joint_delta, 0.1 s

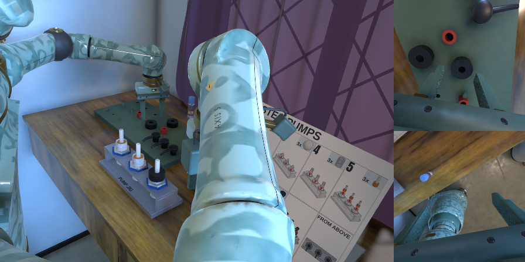R joints 125 53 -82 116 -117 134 -163, 441 -233 283, 0 0 -100, 0 -100 0, 110. L joints 101 64 -94 79 120 -98 -49, 561 462 65, 1 0 -100, -100 6 -1, 54. Torso joints 200. Base. Camera 259 -546 614, 37 78 -50, 92 -39 8

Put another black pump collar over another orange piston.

L497502500505497505501500 B500500500
